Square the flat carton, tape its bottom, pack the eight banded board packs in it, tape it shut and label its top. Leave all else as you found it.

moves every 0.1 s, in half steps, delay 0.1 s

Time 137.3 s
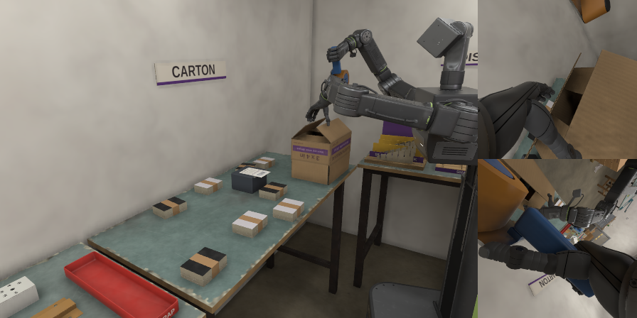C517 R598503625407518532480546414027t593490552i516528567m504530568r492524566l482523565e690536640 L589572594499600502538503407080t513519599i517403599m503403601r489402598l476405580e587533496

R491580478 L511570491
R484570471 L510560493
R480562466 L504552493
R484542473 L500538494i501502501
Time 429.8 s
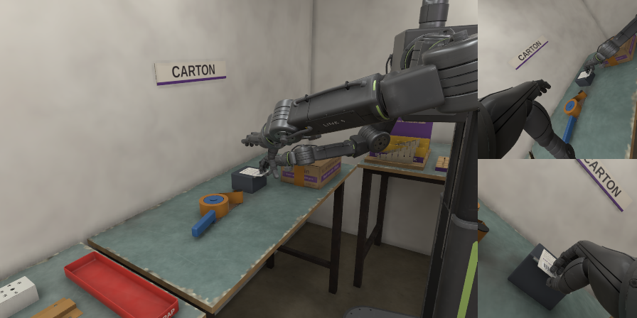C517 R520611553456584531432446549009t513528604i518547605m503551605r489546603l476546592e629576544 L513562437488594532531534411080t513531588i518390590m504389591r490389588l475396572e576506357

R501496501m500498500
R506492500501500501500i499495499
R511488494503500506500t501506498i499495498r500496498
R518480490507500510500t501507499i499494498m500499500
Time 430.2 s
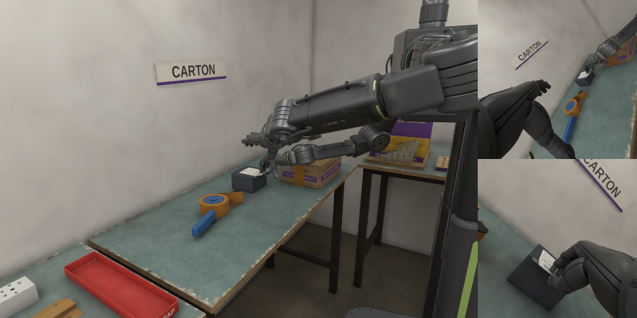C517 R520610553455584532432445549004t513531603i518546605m503548604r490545603l476546592e630576544 L512562437488594532531534411080t513531588i518390590m504389591r490389588l475396572e576506357

R528470483509500514500t500506498i500493497l500499500
R536454477513500518500t500507498i500493497m500498499
R539438474516500521500t500508497m500497499l500498500
R541424472516500524500i499494498e540502502
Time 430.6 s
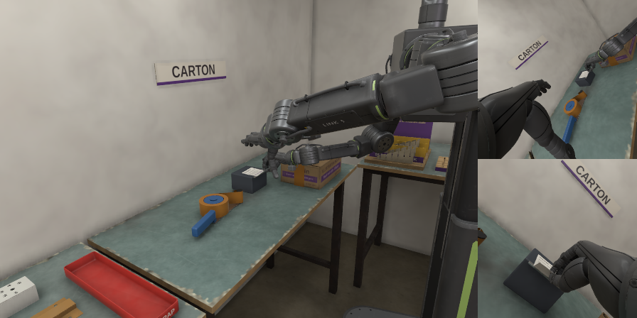C517 R524605550449578536437437545000t513534602i518543604m503547604r489542601l476545592e636577544 L513562437488594532531534411080t513531588i518390590m504389591r490389588l475396572e577506357

R542412474517500525500t501507498e540502505
R542406474517500525500r500500501e535500506
R536402477519500527500i500493497m500498499
R528418483516500521500
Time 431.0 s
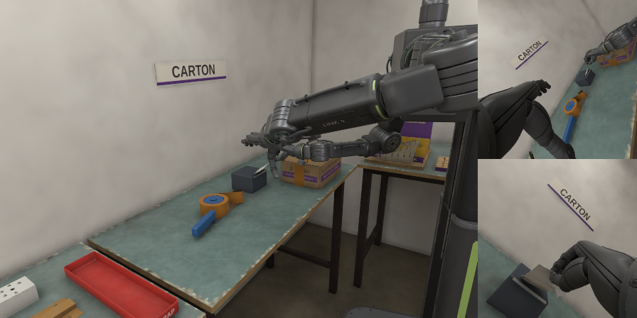C517 R530590545439567543446425539000t513535603i517543604m503546604r489542601l476543592e642578545 L513562437489594532531534411080t513531588i518390590m504389591r490389588l475396572e576505357

R517448491t501508497m500497499r500499500l501499500
R508476497504502507500
hold
Rr500499499
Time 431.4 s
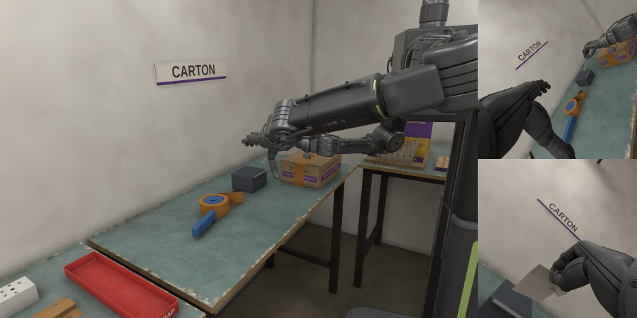C517 R533582544435559547452419535000t513534603i518543604m503546604r489541602l477543592e643578544 L513562437488594532531534411080t513531588i518390590m504389591r490389588l475396572e576505357

hold
R503498503501496501500 L509500508
R501492504500482503500 L529508542493496496500
R500484508499466504500 L555518581486490492500
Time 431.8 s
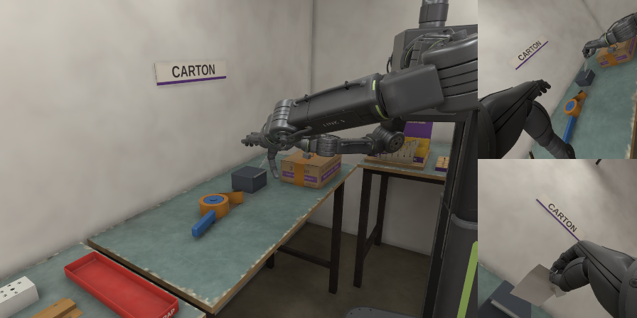C517 R533582544434559547452419534000t513534603i518543604m503545604r489541601l477542592e644577546 L513562438488594532531534411080t513531588i518390590m504389591r490389588l475396572e576505357

R499478510499454504500 L573522612481488490500
R499476513499450507500 L582522626481488490500
R499476510499448507500m501497498 L584520629480486492500
R499476510499446507500 L582522629481484493500
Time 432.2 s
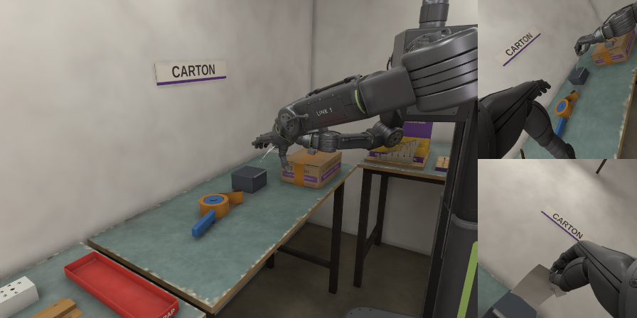C517 R532578545423557529448418522000t513534603i518543604m503545604r489541601l477542592e648572559 L524567455493598520538521410080t513531588i518390590m504389591r490389588l475396572e565505363

R497476509500444506500e513450585 L580522627481482493500
R496474510499444507500e508452572 L580522630483482492500
R496474510499446507500e507464551 L582522631483484492500
R496474510499446507500e502472538 L583524630481484490500e397536670
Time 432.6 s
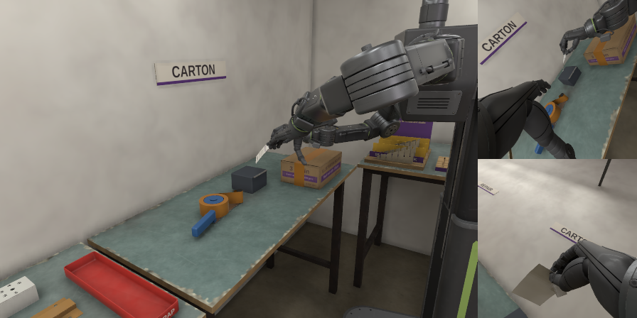C517 R530574545416554503447416505000t513534603i518543604m504545603r489541601l477542592e650565571 L537571475497600508546508412080t513531588i518390589m504389591r490389588l475396572e546510382

R496478507499448504500e481448565 L580524624481486490500e416534680
R496482507500450503500t501507498i499493498m500497499e457408600 L579524617481486490500e437532684
R497486509499460501500 L564518592486490495500
R503490508 L541510556491494497500
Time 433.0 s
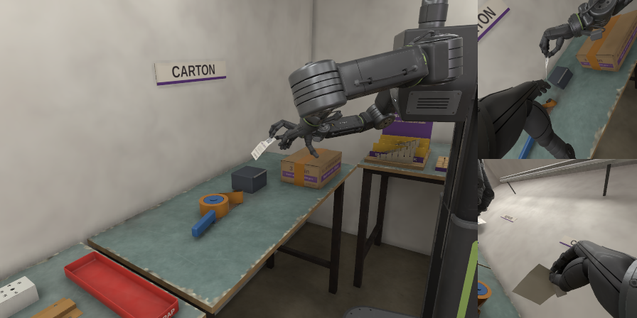C517 R529571545417551479450414490000t513534603i518542605m504545604r489541601l477542592e645554583 L550575495503600497554496416080t513531588i518390589m504389591r490389588l475396572e534515411

Rt501509497m500496498l500499500
hold
hold
hold
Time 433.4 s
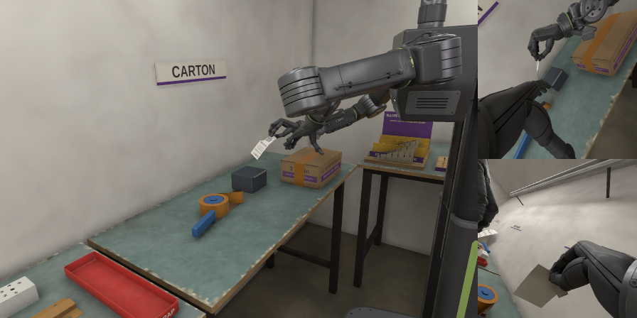C517 R530570546418551472451414487000t513534603i517542605m504544603r489541601l477542592e644549587 L553576500503600494555493417080t513531588i518390589m504389591r490389588l475396572e533516416

hold
hold
R500498497 L500500497
L499500496
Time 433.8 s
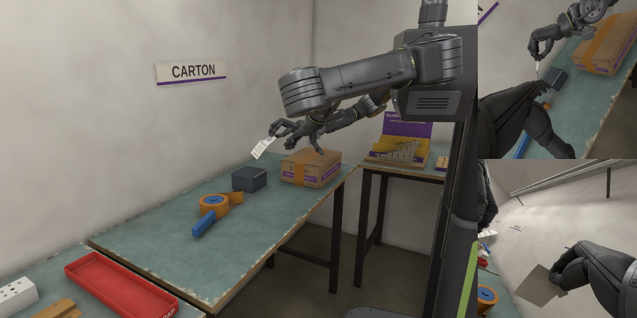C517 R529570546418551472451414487000t513534603i517542605m504544603r489541601l477541592e643549587 L553576501503600494555493417080t513531588i518390589m504389591r490389588l475396572e533516416

hold
hold
hold
hold
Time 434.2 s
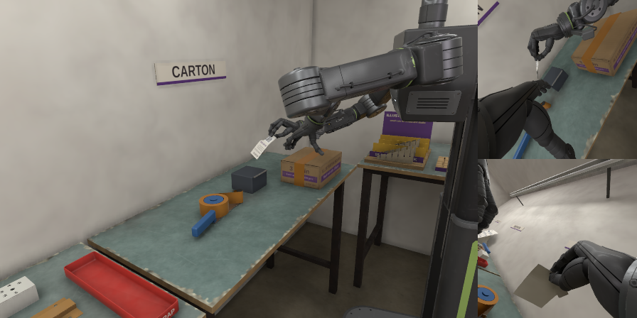C517 R529570546418551472451414487000t513534603i517542605m504544603r489541601l477541592e643550587 L553576500503600494555493417080t513531588i518390589m504389591r490389588l475396572e533516415

B499497500
B496488500
B493476500
R506498506500500500500 B489464499
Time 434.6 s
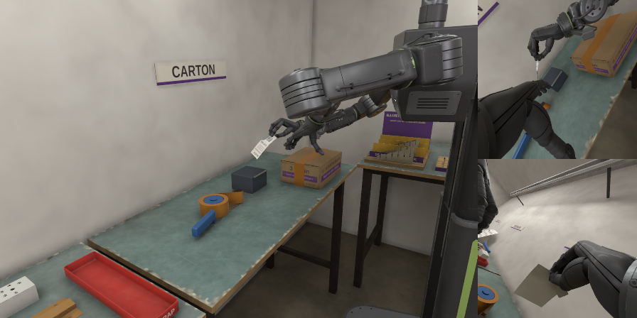C517 R532570549419551472451414487000t513534603i517542605m504544603r489541601l477541592e647550591 L555577503504600495555494417080t513531588i518390589m504389591r490389588l475396572e536516419

L510498510 B486455499
B484448499
R504498501 L504500501500500500500 B484444499
L500500497 B483442499
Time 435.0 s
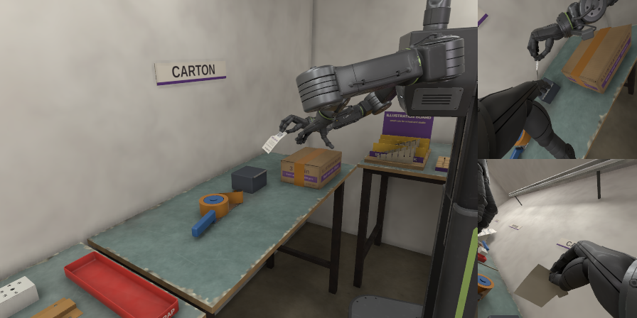C517 R547570569418551472451414487000t513534603i517542605m504544603r489541601l477541592e661550609 L570576523503600494555493417080t513531588i518390589m504389591r490389588l475396572e550516438

B483443499
B484447499
Rt502509497i499492496m500495497 B486454499
B489462499
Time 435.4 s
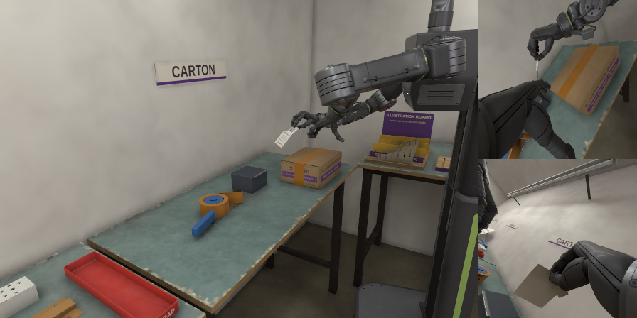C517 R562570589418551472451414488000t513534603i517542605m504544603r489541601l477541592e676550629 L585576543503600494555493417080t513531588i518390589m504389591r490389588l475396572e564516457

B492472499
Ri500493497m500497499 B495484500
hold
hold
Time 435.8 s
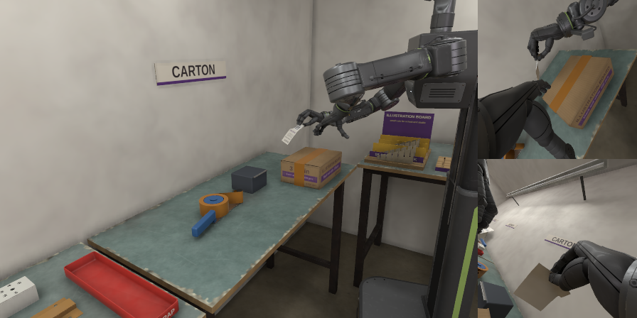C517 R567570596418551472451414488000t513534604i517542605m503543603r489541601l477541592e681550635 L590576550503600494555493417080t513531588i518390589m504389591r490389588l475396572e570516463

hold
hold
hold
hold
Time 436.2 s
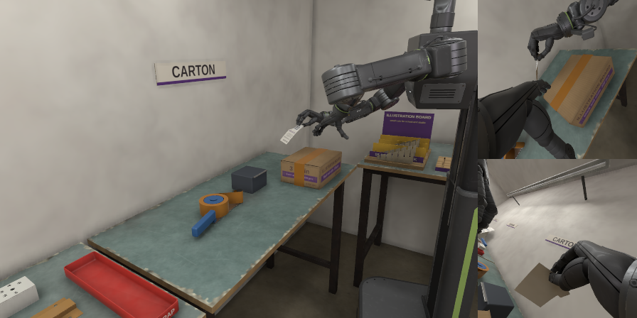C517 R566570595418551473451414487000t513534604i517542605m503543603r489541601l477541592e681550635 L590577549504600494555493417080t513531588i518390589m504389591r490389588l475396572e569516464

hold
hold
hold
R500464497
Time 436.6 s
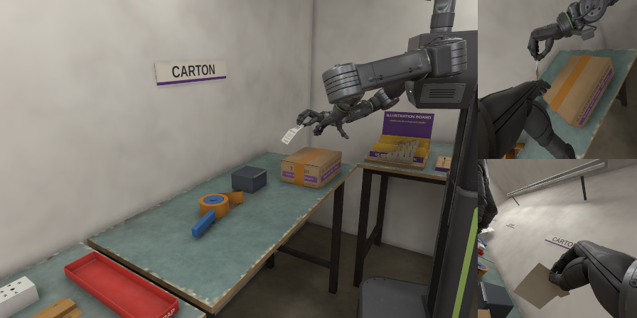C517 R566570595418551473451414488000t513534604i517542605m503543603r489541601l477541592e681550635 L590577549504600494555493416080t513531588i518390589m504389591r490389588l475396572e569516464

R501428499
R501400496e522538468
R503390491499498501500e521594412
R507394496e509602398
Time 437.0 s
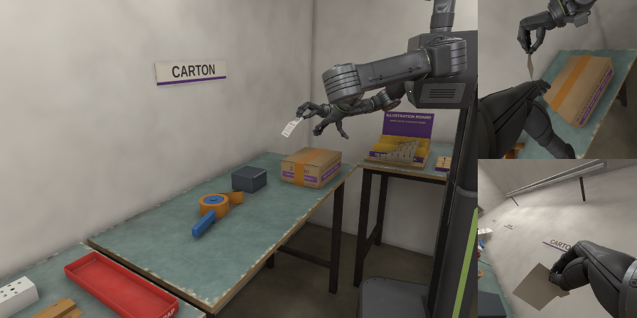C517 R566557594419551472450414487000t513534604i517542605m503543603r489541601l477541592e684555630 L590577549504600494555493417080t513531588i518390589m504389591r490389588l475396572e569516464

R513410501501496501500e499568426
R521452504501488501500e507504493
R528496502501478501500t501509497i500492497e514484517
R537534502500468503500e520506491
